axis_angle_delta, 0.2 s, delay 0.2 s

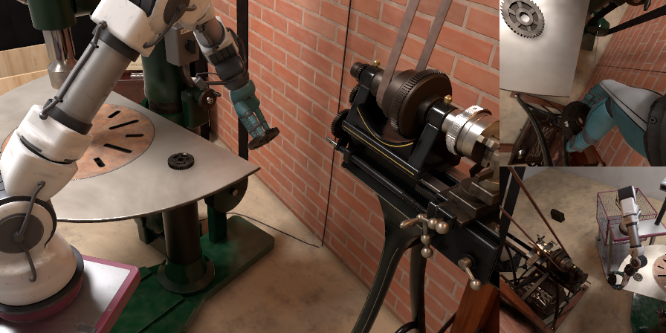R 785 -393 934, -45 -66 -60, 70 16 -70, 78, tips 16 -1 125, 21 92 126, 4 92 125, -12 87 122. Camera -241 -648 1568, 80 22 -56, 27 -96 0

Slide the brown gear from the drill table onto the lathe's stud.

position: 2.0 -4.7 0.4; rotation: -0.91 0.18 -0.38 17.7; gripper: 6.3; thumb: 0.0 3.2 0.0; index: -0.1 -2.0 0.0; middle: 0.1 -1.1 -0.1; ring: 0.1 -0.2 0.0
